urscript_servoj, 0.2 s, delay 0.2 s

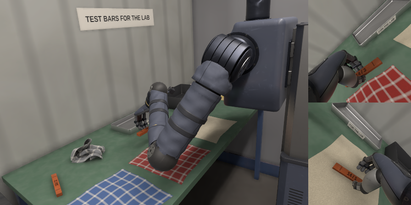R joints 0 45 -26 128 16 -73 41, 421 -226 48, 0 0 -100, 100 6 0, 36, tips 15 21 124, 21 72 126, 4 72 126, -13 73 122, -28 75 109. L joints 25 24 -43 118 12 -90 43, 486 91 99, 0 0 -100, -99 12 0, 15, tips 15 -31 125, 21 -61 125, 4 -61 126, -13 -60 121, -28 -58 109. Torso joints 759. Base. Camera -142 811 530, 59 -74 -31, -80 -60 -9
servoj([-0.0033, 0.7797, -0.4527, 2.2326, 0.2821, -1.2694, 0.7213]) # right
rq_move(159) # right
set_thumb([0.015, 0.021, 0.124]) # right
set_index([0.021, 0.072, 0.126]) # right
set_middle([0.004, 0.072, 0.126]) # right
set_ring([-0.013, 0.073, 0.122]) # right
set_little([-0.028, 0.075, 0.109]) # right
servoj([0.4448, 0.4193, -0.7501, 2.0663, 0.2120, -1.5793, 0.7440]) # left
rq_move(215) # left
set_thumb([0.015, -0.031, 0.125]) # left
set_index([0.021, -0.061, 0.125]) # left
set_middle([0.004, -0.061, 0.126]) # left
set_ring([-0.013, -0.060, 0.121]) # left
set_little([-0.028, -0.058, 0.109]) # left
set_torso([0.759])
set_base([0.000, 0.000, 0.0000])

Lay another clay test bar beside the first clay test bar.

servoj([-0.0079, 0.7832, -0.4501, 2.2356, 0.2827, -1.2676, 0.7226]) # right
set_ring([-0.012, 0.073, 0.122]) # right
servoj([0.4456, 0.4158, -0.7525, 2.0648, 0.2090, -1.5802, 0.7452]) # left
rq_move(255) # left
set_thumb([0.013, -0.049, 0.119]) # left
set_index([0.020, -0.053, 0.122]) # left
set_middle([0.004, -0.055, 0.123]) # left
set_ring([-0.012, -0.056, 0.120]) # left
set_base([0.000, 0.000, -0.1388])
